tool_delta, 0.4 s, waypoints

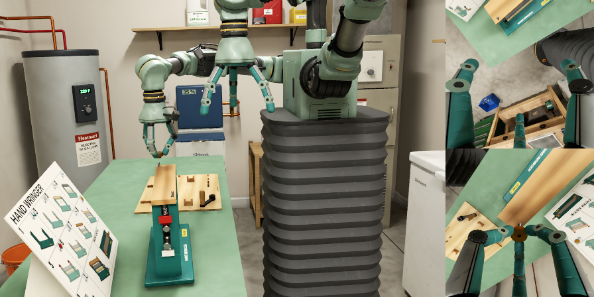R -203 276 1192, 1 100 0, -95 1 -32, 23, tips 0 -20 146, 17 9 146, -17 9 146. L 26 113 922, 0 100 0, -5 0 100, 142, tips 0 82 147, 71 -41 147, -71 -41 147. Base. Camera 539, -1 22 97, 100 3 0

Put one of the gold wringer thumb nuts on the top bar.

R500501512500500500485t500507497i492493496m506496498 L500500500500500500500 B500500500
